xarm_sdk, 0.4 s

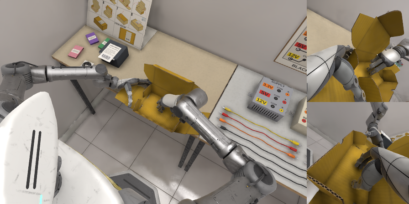R 533 -4 818, 1 0 -100, -2 100 0, 42, tips 14 21 134, 26 79 135, 7 81 135, -11 44 70. L 531 136 843, -24 -92 -31, -97 23 8, 104, tips 6 31 122, 25 -134 120, 6 -133 121, -11 -133 118. Base. Camera 122 -209 1751, 40 28 -88, 55 -84 -2
right.set_servo_cartesian([532.9, -4.3, 818.3, 179.9, 0.4, -179.0])
right.set_gripper_position(345)
right.move_thumb(13.8, 21.5, 133.7)
right.move_index(25.6, 78.9, 134.9)
right.move_middle(6.7, 80.7, 134.9)
right.move_ring(-10.8, 44.1, 69.6)
left.set_servo_cartesian([531.4, 135.7, 842.6, 166.2, -71.2, -90.3])
left.set_gripper_position(850)
left.move_thumb(6.4, 31.1, 121.7)
left.move_index(25.1, -134.0, 120.4)
left.move_middle(6.2, -132.5, 121.4)
left.move_ring(-11.1, -133.0, 117.8)
base.move(0.0, 0.0, 0.0)

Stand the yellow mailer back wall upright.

right.set_servo_cartesian([532.2, -5.6, 808.2, 179.0, 0.1, -179.1])
right.set_gripper_position(350)
right.move_thumb(13.8, 22.2, 134.2)
right.move_index(25.8, 79.6, 135.0)
right.move_middle(6.7, 80.8, 134.9)
right.move_ring(-10.8, 44.1, 69.7)
left.set_servo_cartesian([524.8, 126.3, 827.4, 197.2, -71.1, -113.3])
left.move_thumb(6.3, 31.1, 121.8)
left.move_index(25.0, -131.2, 122.0)
left.move_ring(-11.1, -133.9, 117.0)
base.move(0.0, -0.1, 0.0)
